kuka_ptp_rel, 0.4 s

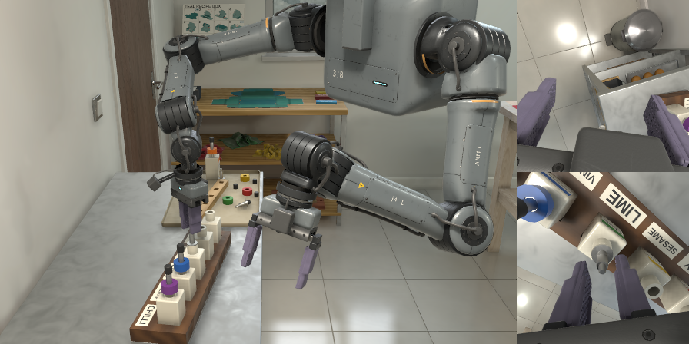R joints 76 42 -101 102 -72 -15 -36, 432 -211 1032, 0 -1 -100, 10 -99 1, 27. L joints 13 18 -24 118 41 -110 19, 490 220 1142, 33 1 -94, 50 -85 17, 94. Torso joints 638. Camera 967 874 1640, -52 -77 -36, -82 57 -1

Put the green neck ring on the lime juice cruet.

R: PTP_REL {A1 4.49, A2 10.10, A3 -4.83, A4 10.71, A5 1.75, A6 0.18, A7 -4.38}
R: GRIP(48.1)
L: PTP_REL {A1 0.01, A2 -0.02, A3 0.03, A4 -0.05, A5 0.01, A6 0.03, A7 -0.05}
